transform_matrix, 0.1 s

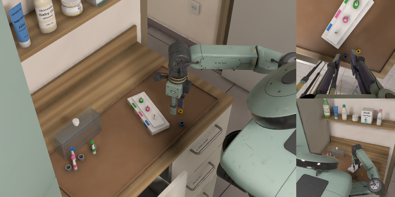R 560 -106 103, 1 -1 -100, 32 -95 1, 28. Base. Camera -41 720 1260, 45 -51 -74, -75 -66 0
matrix: 0.946 0.325 0.008 0.560 0.325 -0.946 -0.007 -0.106 0.005 0.009 -1.000 0.103; gripper: 0.028
base: 0.000 0.000 0.000

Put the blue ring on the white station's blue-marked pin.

matrix: 0.978 0.207 -0.001 0.535 0.207 -0.978 -0.005 -0.114 -0.002 0.005 -1.000 0.073
